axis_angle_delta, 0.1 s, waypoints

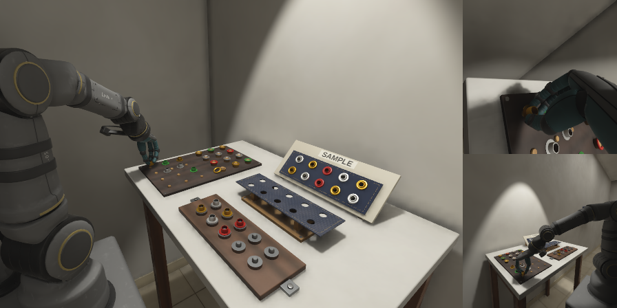R 335 311 26, 0 0 -100, 76 65 0, 9, tips 12 28 104, 18 51 105, 4 48 104. Base. Camera 106 -458 359, 54 75 -38, 81 -58 0

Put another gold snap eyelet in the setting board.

position: 0.6 -7.8 3.0; rotation: 0.69 0.27 -0.67 0.6; gripper: 0.0; thumb: 0.0 0.2 0.0; index: 0.0 -0.4 -0.1; middle: 0.0 0.1 0.0
base: 0.0 0.0 0.0
